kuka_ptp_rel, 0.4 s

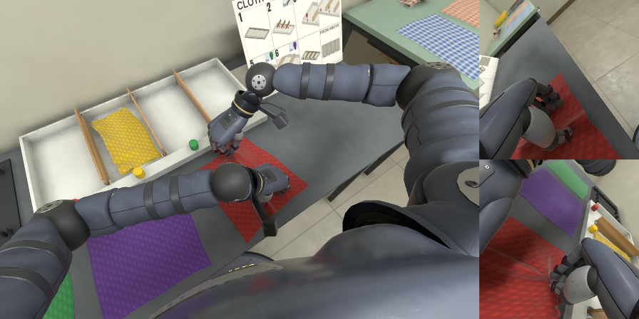R joints 64 49 -82 105 101 -57 -56, 431 -118 43, 0 2 -100, -19 98 2, 0, tips 16 33 123, 20 48 125, 4 45 124, -13 47 122, -27 49 109. L joints 50 5 -91 110 35 -64 25, 279 -181 12, 1 -2 -100, -19 98 -2, 40, tips 15 -21 124, 21 -75 125, 4 -77 125, -13 -74 122, -28 -76 109. Torso joints 670. Base. Head -22 60. Camera 112 -25 579, 46 -19 -87, -38 -93 0

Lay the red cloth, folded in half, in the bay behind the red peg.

R: PTP_REL {A1 -0.02, A2 0.00, A3 0.02, A4 -0.07, A5 0.06, A6 -0.02, A7 -0.09}
L: PTP_REL {A1 -0.36, A2 -0.01, A3 -0.27, A4 -0.53, A5 -0.34, A6 0.50, A7 -0.18}
L: GRIP(33.2)
L: SET_thumb({thumb_x 0.2, thumb_y -9.8, thumb_z -0.9})
L: SET_index({index_x 0.0, index_y 5.6, index_z 0.0})
L: SET_middle({middle_x 0.0, middle_y 2.8, middle_z 0.0})
L: SET_ring({ring_x 0.0, ring_y 1.3, ring_z 0.0})
L: SET_little({little_x -0.1, little_y 1.5, little_z 0.0})
